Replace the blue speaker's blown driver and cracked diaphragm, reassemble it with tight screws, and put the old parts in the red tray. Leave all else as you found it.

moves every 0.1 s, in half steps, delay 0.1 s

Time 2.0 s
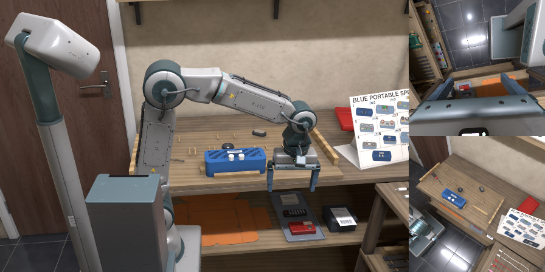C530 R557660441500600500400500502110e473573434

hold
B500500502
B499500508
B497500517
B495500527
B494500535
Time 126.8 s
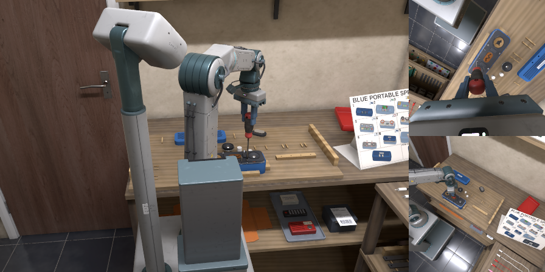C530 R536647524501600502418500557031e495572445

R503504499500380500500
R502504501498380499500
R502504501499380497500
R502504501500382500500
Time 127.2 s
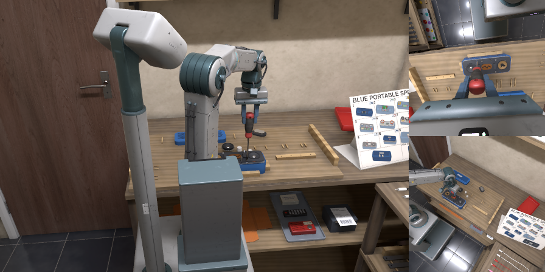C530 R536647524500600502404500472031e496572446

R502504501500382500500
R502504501501380498500
R500504500501380498500
R502504501500380500500
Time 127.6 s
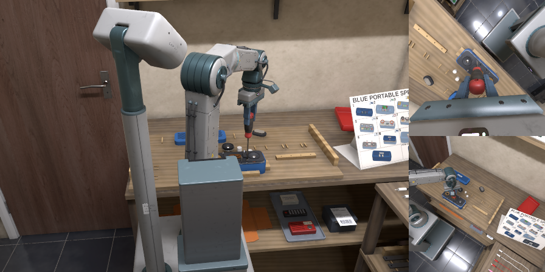C530 R536647524498600501460501408031e496572446

R501504503500380500500
R499504502501380498500
R499504502501388498500
R500504500500430500500
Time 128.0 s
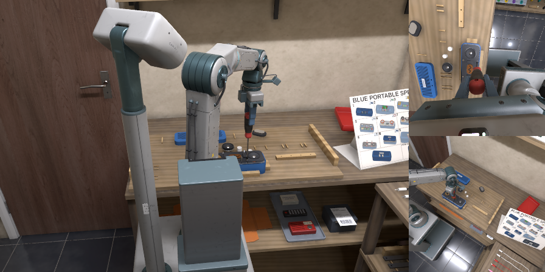C530 R536647524498600500545501411031e497572448

R502504501500474500500
R500504500
hold
hold
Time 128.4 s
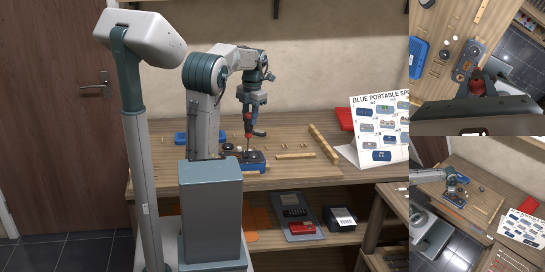C530 R536647524498600499562501422031e497572448

R500494500
R500484500500506500500
R500486500500548500500
R501494498500592500500
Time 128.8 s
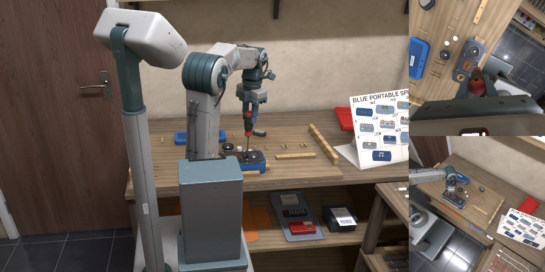C530 R536645524498600499557501418031e497572447

R501500498498612499500
R501500498498618499500
R501500498500618500500
R499498497500616500500
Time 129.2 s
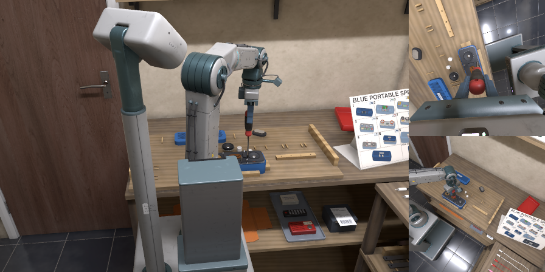C530 R536645524498600501467500406031e496572446

R498498499500616500500
R498500499500618500500
R498500499500618500500
R498500499500618500500
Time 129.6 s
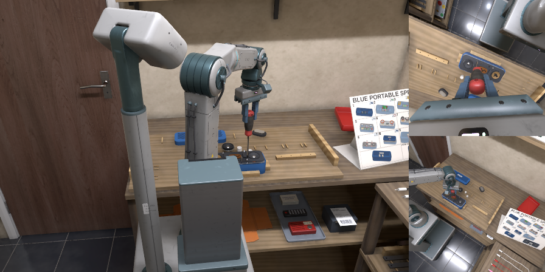C530 R536645524500600502406501466031e496572445

R498500499500618500500
R498500499499618502500
R500498500499618502500
R499498502500616500500
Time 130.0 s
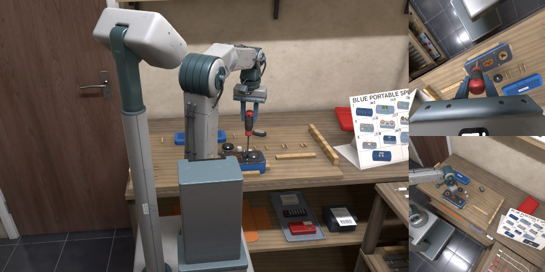C530 R536645523501600501409500541031e495572445

R497500501500616500500
R497500501500618500500
R499500502500618500500
R501500503500618500500
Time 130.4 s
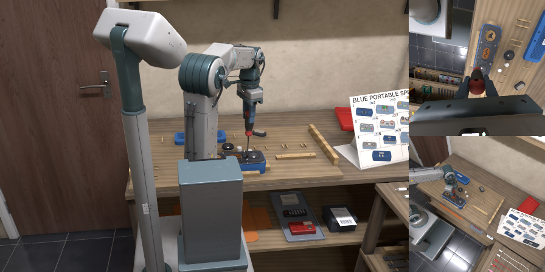C530 R535645524502600500484501599031e495572446

R500498500500618500500
R500498500500616500500
R501500503500616500500
R501502503500610500500
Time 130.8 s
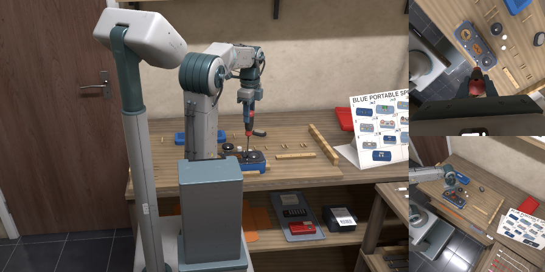C530 R535645524501600499558501582031e495572447

R502510501500570500500
R500518500500516500500
R500514500500454500500
R498506499500408500500
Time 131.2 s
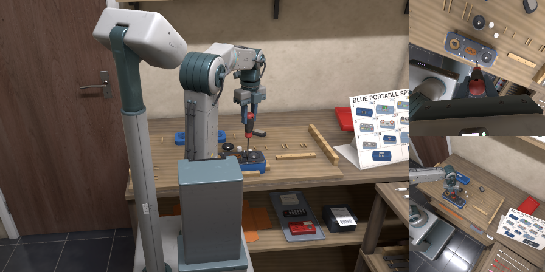C530 R535647524500600498582501557031e495572448

R499504497500386500500
R499504497500380500500
R501504498500380500500
R501504498500382500500
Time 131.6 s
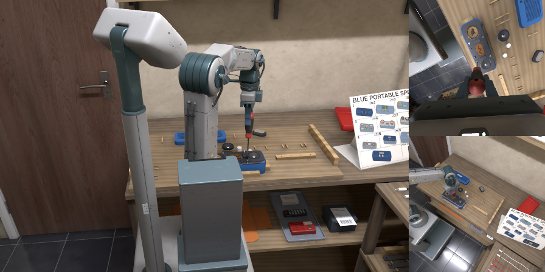C530 R535647524502600500502500600031e495572446

R501504498500382500500
R501504498500380500500
R501504498498380499500
R502504501498382499500
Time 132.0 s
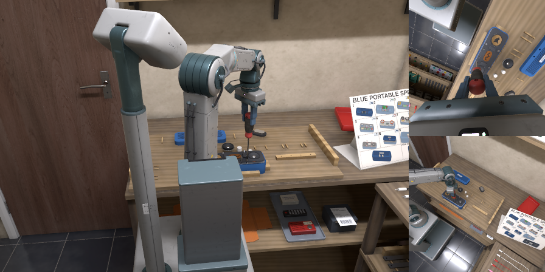C530 R536647524502600501424500565031e495572445

R503504499500382500500
R503504499500380500500
R502504501500380500500
R502504501498380499500
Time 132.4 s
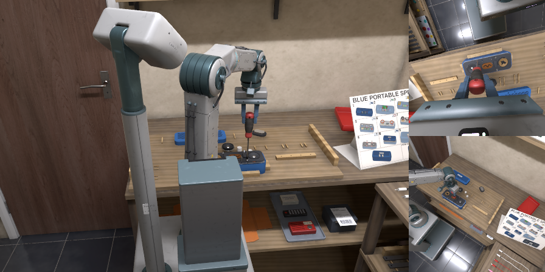C530 R536647524500600502401500483031e496572445

R502504501498380499500
R502504501500382500500
R502504501500382500500
R499504502500380500500
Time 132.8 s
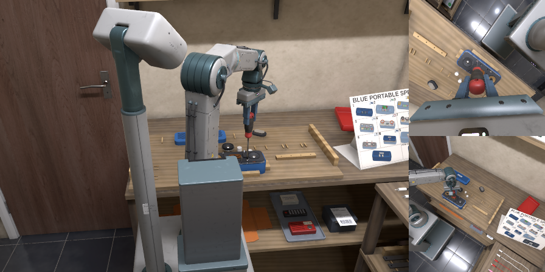C530 R536647524499600501441500419031e496572446

R499504502500380500500
R499504502500380500500
R500504500500380500500
R500504500500390500500
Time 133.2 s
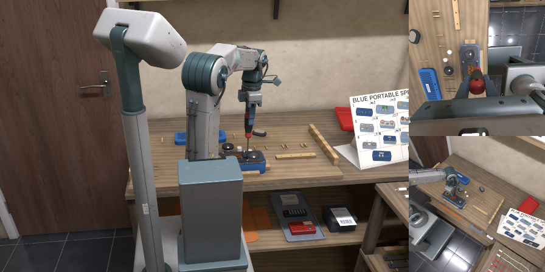C530 R536647524498600500525500403031e497572447

R500504500500430500500
hold
R500504500500494500500
hold
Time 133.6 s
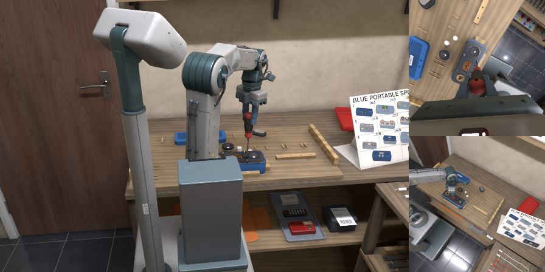C530 R536647524498600499562501422031e497572448

hold
R500494500
R500484500500508500500
R501478498500546500500
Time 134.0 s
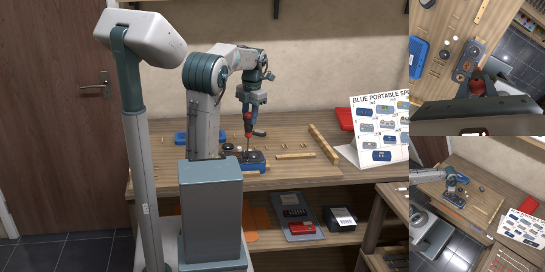C530 R536646524498600499562500422031e497572448

R501482498500590500500
R498484499500610500500
R493486503498612499500
R487488505498612499500
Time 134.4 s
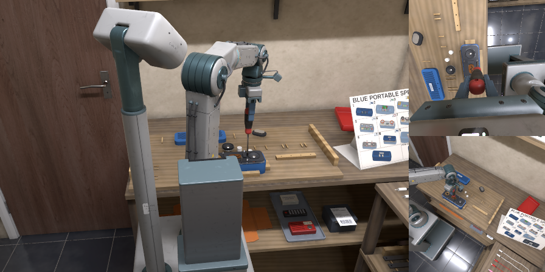C530 R535642524498600501491500400031e496572446

R482492509500614500500
R478494511500614500500
R473496515500614500500
R468498519500614500500
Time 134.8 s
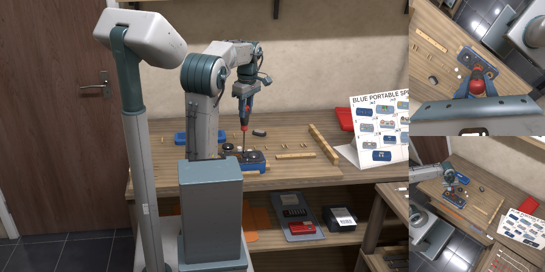C530 R532640526500600501426501433031e496572445

R465500519500612500500
R463500518500612500500
R463498518500614500500
R465498519502614501500
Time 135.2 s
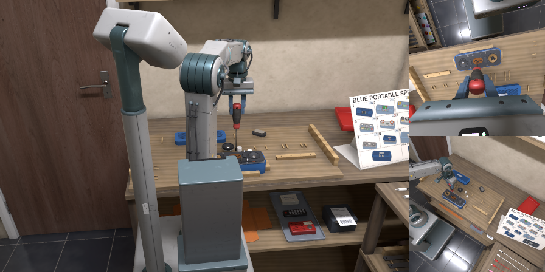C530 R524640531501600501401501512031e495572446

R468500519502614501500
R469500517500614500500
R473498515500614500500
R479500512502614501500
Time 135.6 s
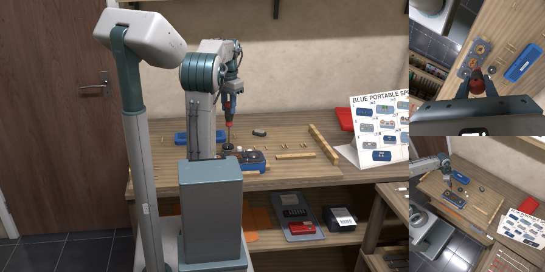C530 R517640535502600500444501583031e494572449

R486504510502614501500
R493508507500614500500
R497512505500614500500
R499512502500614500500
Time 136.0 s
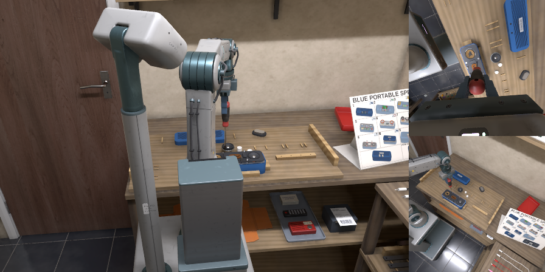C530 R514642537502600499536501593031e494572451

R500512500500606500500
R502508501500566500500
hold
R500498500500504500500
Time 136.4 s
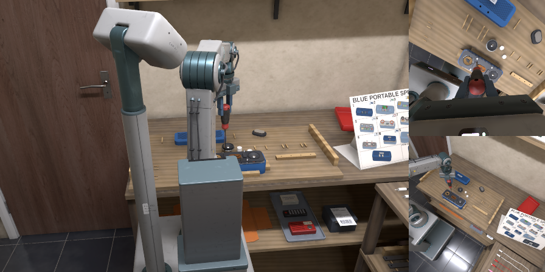C530 R514644537501600498576501565031e495572452

hold
hold
R497504505
R492508512
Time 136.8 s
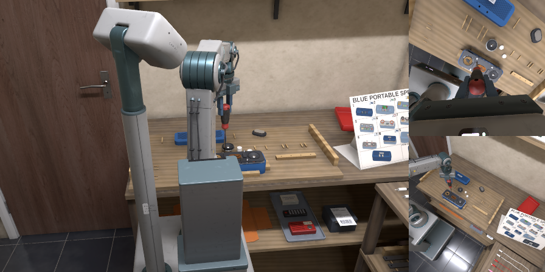C530 R514644537501600498577501564031e495572453

R493508510
R498508503
R500516500
R499520502500492500500
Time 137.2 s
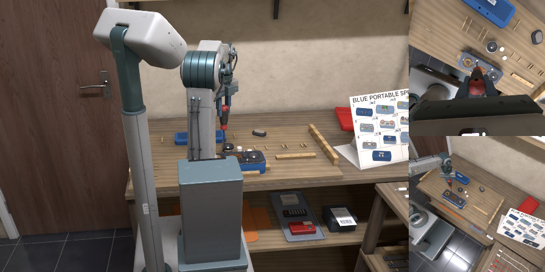C530 R513646538501600498577501564031e495572454

R500514500500450500500
R501506498500406500500
R501506498500384500500
R501506498500380500500
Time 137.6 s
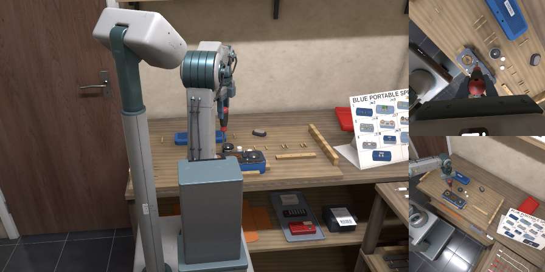C530 R513647538501600499529501596031e495572454

R501506498500380500500
R501506498500378500500
R501504498500378500500
R500504500498380499500
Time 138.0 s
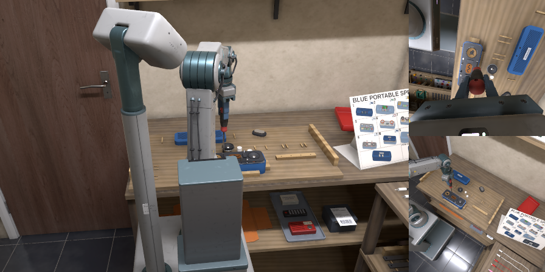C530 R513648538502600501452500588031e495572453

R500504500498380499500
R501504498500380500500
R503504499500380500500
R502504501500380500500
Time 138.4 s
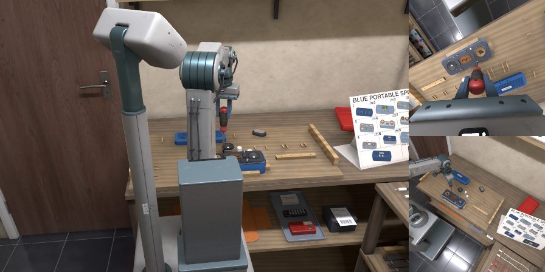C530 R513648538501600502402500518031e495572452

R502504501498380499500
R502504501501380498500
R503504499501380498500
R502504501500380500500
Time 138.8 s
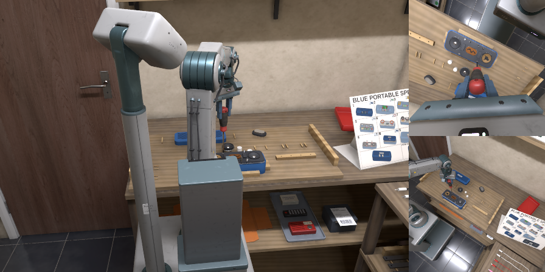C530 R513648538499600502425501434031e495572452

R502504501498380499500
R499504502501380498500
R499504502501380498500
R501504503500380500500
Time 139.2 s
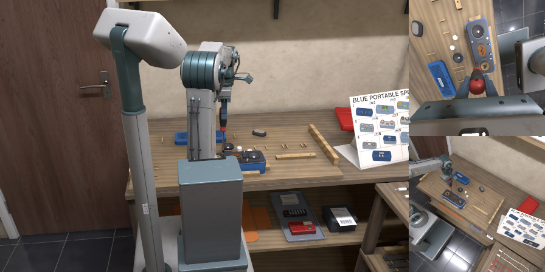C530 R513648538498600501516501401031e495572453

R501504503500380500500
R500504500500388500500
R500504500501430498500
R500504500500474500500
